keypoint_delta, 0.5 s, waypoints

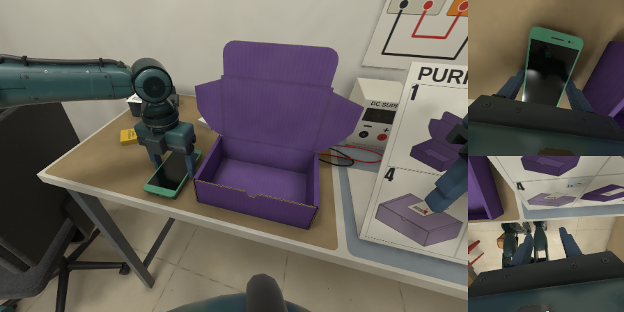R 275 206 150, 0 100 0, 99 0 -12, 50. L -140 348 354, 1 100 -1, 96 -1 -29, 78. Base. Head 7 41. Camera 366, 0 66 75, 100 0 0

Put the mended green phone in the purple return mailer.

R502500500496499500496501499 L508417475485501490512500510 B500500500
